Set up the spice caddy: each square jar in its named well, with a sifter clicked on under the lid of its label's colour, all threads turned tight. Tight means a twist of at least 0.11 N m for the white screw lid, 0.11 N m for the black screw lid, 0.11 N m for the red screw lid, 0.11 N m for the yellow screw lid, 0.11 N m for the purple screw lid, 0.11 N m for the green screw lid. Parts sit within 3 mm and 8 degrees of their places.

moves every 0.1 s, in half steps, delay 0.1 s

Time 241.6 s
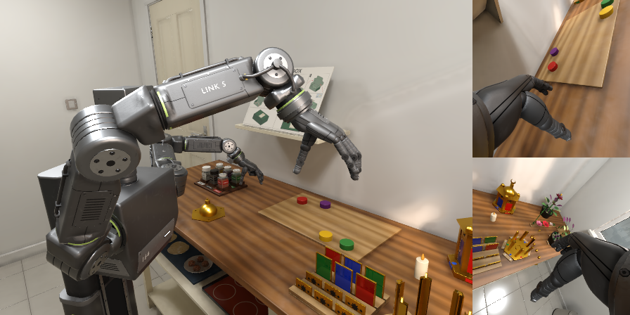C517 R538548383500600500596500471081t513490603i518589604m503590605r489590602l476588586e447527368 L514631581500600500400500501080t513507604i520414605m505415606r492466555l482467550e418578567

L582516383499512499500
L582514383499514499500
L582514383499514499500
L584514385499514499500
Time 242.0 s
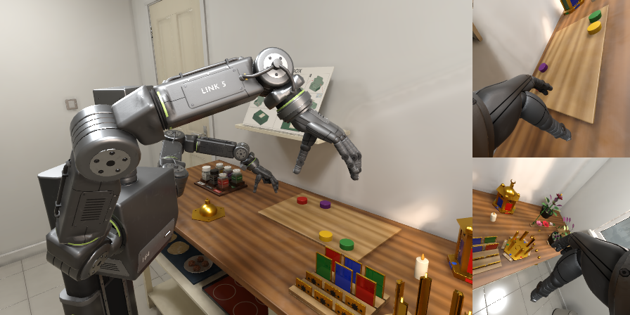C517 R538548383500600500596500471081t513490603i518589604m503590605r489590602l476588586e447527368 L529634562500600500400500508080t513507604i520414605m505415606r492466555l482467550e431576570

L584514385499512499500
L584514385500512497500
L582514383500512497500
L582514383500512497500
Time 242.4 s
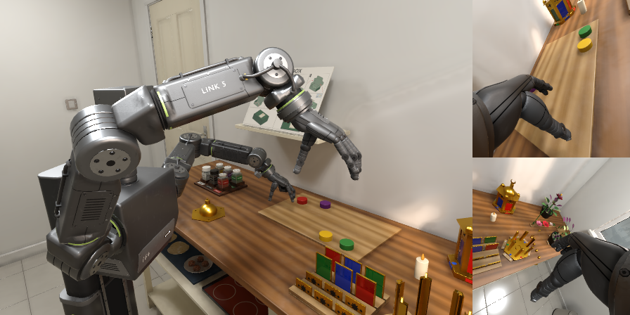C517 R538548383500600500596500471081t513490603i518589604m503590605r489590602l476588586e446527368 L543636543500600499401500515080t513507604i520414605m505415606r492466555l482467550e448580571

L582512383499514499500
L582512383500514500500
L582514383500514500500
L582514383501512499500
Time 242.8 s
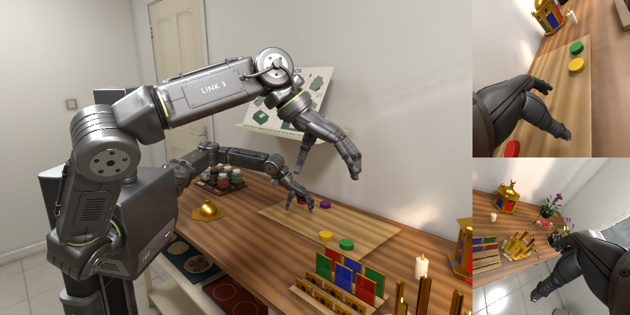C517 R538548383500600500596500471081t513490603i518589604m503590605r489590602l476588586e446527368 L558639524499600499403500523080t513507604i520414605m505415606r492466555l482467550e467589567

L582514383500512497500
L582512383500512497500e610542421
L584512385500512497500e604536412
L581512388500512497500
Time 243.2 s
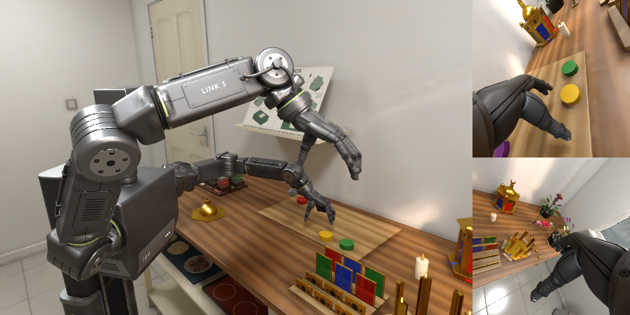C517 R538548383500600500596500471081t513490603i518589604m503590605r489590602l476588586e446527368 L572642505499600499405500530080t513507604i520414605m505415606r492466555l482467550e486599557

L577514392500512497500
L566516407501510499500
L553518425501508499500
L535518450500506497500
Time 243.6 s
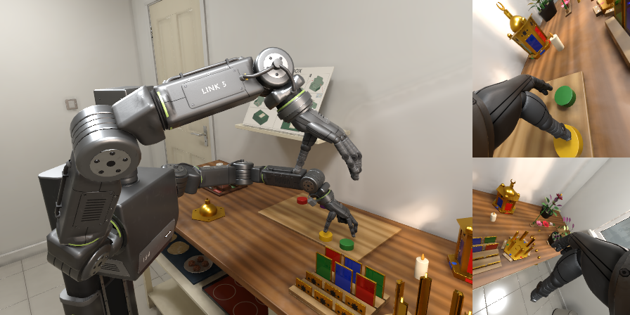C517 R538548383500600500596500471081t513490603i518589604m503590605r489590602l476588586e446527368 L585644488499600499407500536080t513507604i520414605m505415606r492466555l482467550e501604542

L521516469
L509512486
hold
L499500499500500500500
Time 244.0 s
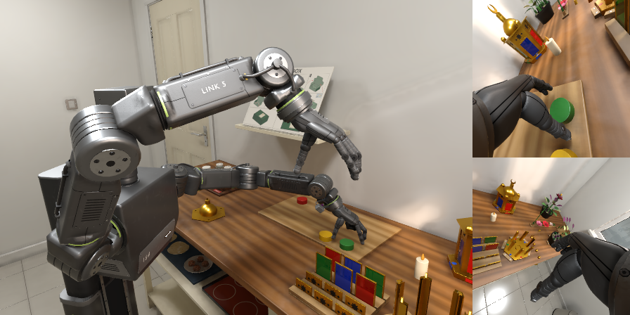C517 R538548383500600500596500471081t513490603i518589604m503590605r489590602l476588586e446527368 L589647483500600499407500538080t513507604i520414605m505415606r492466555l482467550e506606535

hold
hold
hold
L496516498t500495500i499504500m501504500
L494532497t500489500i499510500m501509500
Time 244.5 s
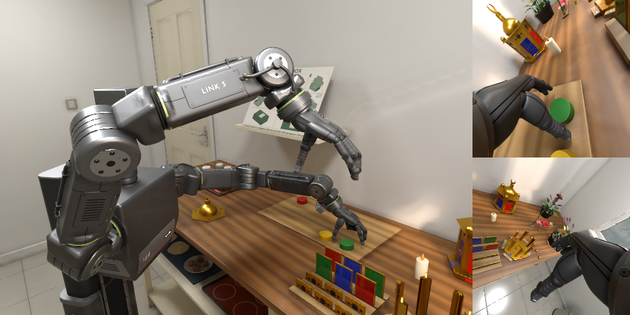C517 R538548383500600500596500471081t513490603i518589604m503590605r489590602l476588586e446527368 L590647483500600499407500538080t513507604i520414605m505415606r492466555l482467550e506606535

L494532497t499488500i500511500m500511500
Lt499489500i500510500m500511500
Lt500488500i500511500m500512500
Lt500487500i500511500m500512500
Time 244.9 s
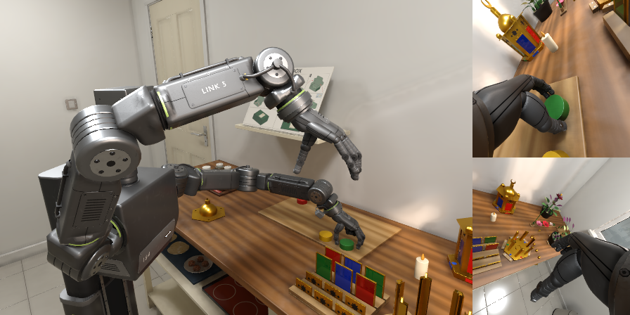C517 R538548383500600500596500471081t513490603i518589604m503590605r489590602l476588586e446527368 L589652482500600499407500538053t512493605i520428606m505428606r492466555l482467550e506608534

Lt500489500i500511500m500513500
L497496500t500500499i500501500m500501500
L496480504500498500500t501494499i500500499m500501498l500500499
L490462512500496500500t501488498i499502499m500503498r500500498l501500498
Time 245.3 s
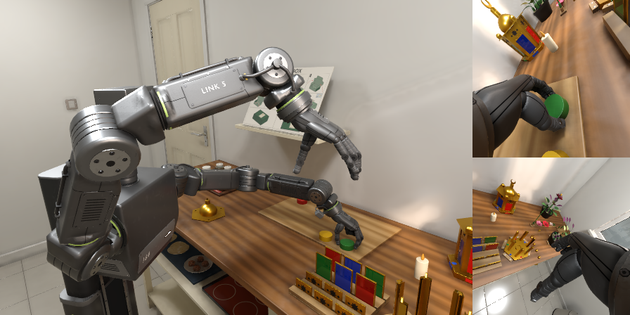C517 R538548383500600500596500471081t513490603i518589604m503590605r489590602l476588586e446527368 L589652482500600499407500538043t513490605i520434606m506434606r492466555l482467550e506608534

L476448533500488500500t501487498i499504499m500505498
L459446558500478500500i499505500m500506499r500500498l501500498
L441456583500468500500t500488498i500507499m500508498r500500498l500500498
L426468600500460500500r500500498
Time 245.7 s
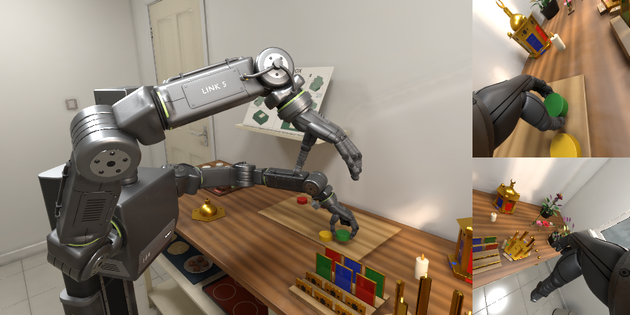C517 R538548383500600500596500471081t513490603i518589604m503590605r489590602l476588586e446527368 L585644489500600499405501530041t513487604i520433605m506434605r492466553l483467548e503605539

L416478609500456500500r500500498l500500498
L411482609501454501500
L406484608501454501500m499507499r500500498l501499498
L405484606501456501500
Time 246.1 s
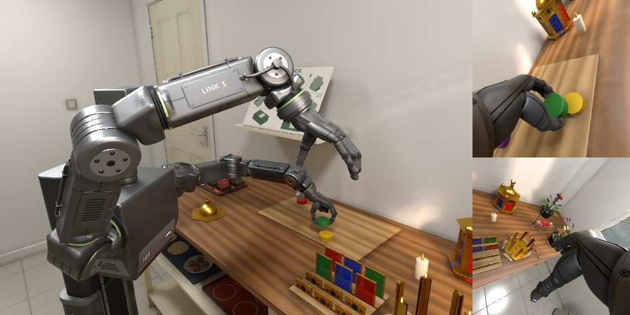C517 R538548383500600500596500471081t513490603i518589604m503590605r489590602l476588586e446527368 L572641506501600499400501506041t513488604i520434605m506434605r492466551l482467546e490601554

L402484603501456501500r500500498l500499498
L401484605501454501500
L399484603500454503500
L399484603500454503500r500499499l500499499
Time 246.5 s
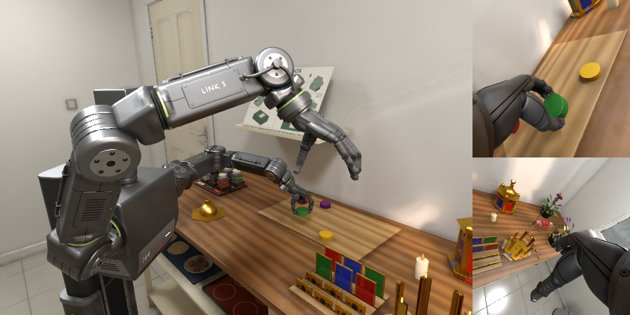C517 R538548383500600500596500471081t513490603i518589604m503590605r489590602l476588586e446527368 L556638524501600500402501480041t513488604i520434605m505435605r492466549l482466544e474593565

L398484602500454503500e392444531
L399482603500454500500e389450522
L399484603500454500500
L402484603501454501500r499499499
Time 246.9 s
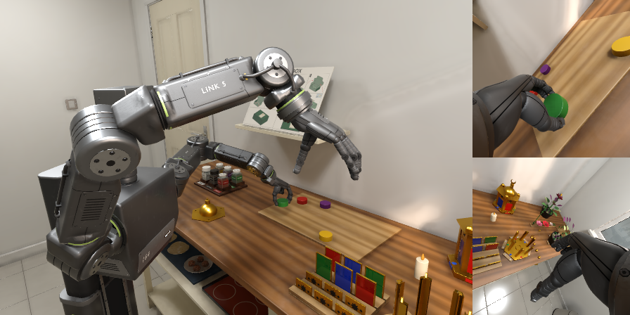C517 R538548383500600500596500471081t513490603i518589604m503590605r489590602l476588586e446527368 L540636540501600499410501456041t513488604i520434605m505435605r492466548l482465543e456583570

L404484605501454501500
L406484608500454503500
L409484611500454503500
L411484612501454501500
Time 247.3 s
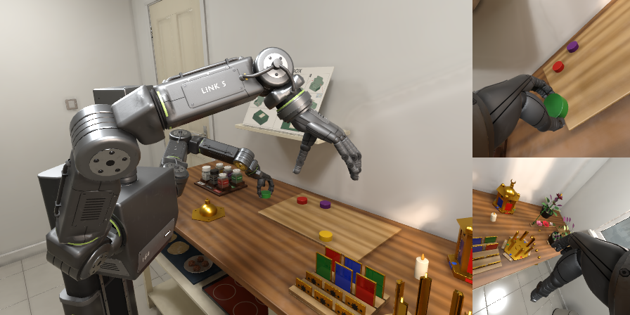C517 R538548383500600500596500471081t513490603i518589604m503590605r489590602l476588586e446527368 L524633558501600499425500434041t513488604i520434605m505435605r491465547l482465543e438576570

L416482615500454500500e420480482
L420482617500454500500
L427482621500454500500
L433484624501454501500
